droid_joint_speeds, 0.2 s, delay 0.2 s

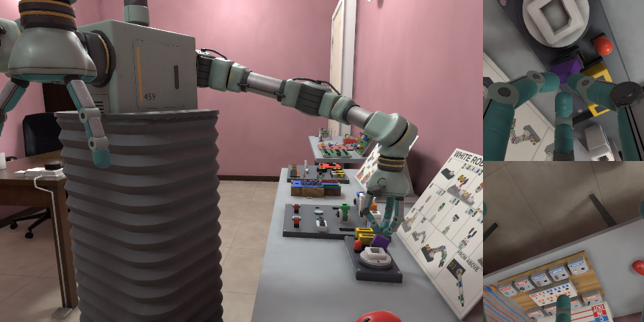R joints 101 80 -85 130 -123 126 126, 329 -381 349, 0 0 -100, 49 87 0, 142, tips 0 -82 147, 71 41 147, -71 41 147. L joints 74 25 -92 53 113 -90 80, 608 237 92, -5 -2 -100, -90 -43 6, 10, tips 0 13 147, 12 -6 147, -12 -6 147. Torso joints 423. Base. Camera 763 -602 413, -56 81 -18, 82 57 -2

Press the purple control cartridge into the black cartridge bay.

[0.00, 0.00, 0.00, 0.00, 0.00, 0.00, 0.00, 0.00, 0.000, 0.000, 0.000, 0.000, 0.000, 0.000, 0.000, 0.000, 0.000, 0.00, 0.00, 0.00, 0.00, 0.00, 0.00, 0.00, 1.00, 0.000, -0.017, -0.005, -0.017, 0.012, -0.006, 0.017, 0.012, -0.006, 0.000, 0.000, 0.000, 0.00]
